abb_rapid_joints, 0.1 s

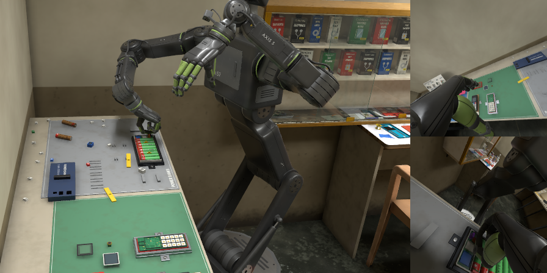R joints 67 48 -90 105 107 -86 -106, 309 -178 28, 0 1 -100, -94 34 0, 0, tips 17 40 105, 19 51 106, 6 44 63, -10 40 57, -22 41 52. L joints 112 65 -70 108 86 -97 41, 446 311 411, 0 0 -100, -100 0 0, 96, tips 15 12 123, 21 -106 124, 4 -106 125, -13 -107 122, -28 -104 102. Torso joints 472. Base. Camera 1137 1319 840, -54 -73 -43, -82 56 7
T_ROB_R: MoveAbsJ [67.4,47.6,-90.0,105.4,107.2,-86.2,-105.6], vmax, fine, tool0;
T_ROB_R: g_MoveTo 0.0;
T_ROB_R: Set_thumb [17.4,40.1,105.1];
T_ROB_R: Set_index [19.5,50.6,106.3];
T_ROB_R: Set_middle [6.4,44.3,63.4];
T_ROB_R: Set_ring [-9.9,40.5,57.3];
T_ROB_R: Set_little [-21.6,41.0,51.9];
T_ROB_L: MoveAbsJ [111.8,65.4,-70.5,107.7,85.8,-97.3,41.0], vmax, fine, tool0;
T_ROB_L: g_MoveTo 96.0;
T_ROB_L: Set_thumb [15.1,12.0,123.1];
T_ROB_L: Set_index [21.1,-105.7,124.2];
T_ROB_L: Set_middle [4.0,-106.2,125.3];
T_ROB_L: Set_ring [-12.5,-106.9,121.5];
T_ROB_L: Set_little [-28.1,-104.4,102.2];
Set_torso [472.0];
Set_base [0.0,0.0,0.0];

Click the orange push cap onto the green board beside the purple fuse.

T_ROB_R: MoveAbsJ [68.5,47.5,-91.0,105.8,107.8,-85.8,-105.1], vmax, fine, tool0;
T_ROB_R: g_MoveTo 0.3;
T_ROB_R: Set_thumb [17.4,37.1,106.1];
T_ROB_R: Set_index [18.5,56.6,107.3];
T_ROB_R: Set_middle [6.4,43.3,68.4];
T_ROB_R: Set_ring [-9.9,40.5,63.3];
T_ROB_R: Set_little [-21.5,40.6,53.6];
T_ROB_L: MoveAbsJ [111.7,65.7,-70.5,107.9,85.8,-97.2,40.9], vmax, fine, tool0;
Set_torso [473.1];
Set_base [0.1,0.1,0.0];
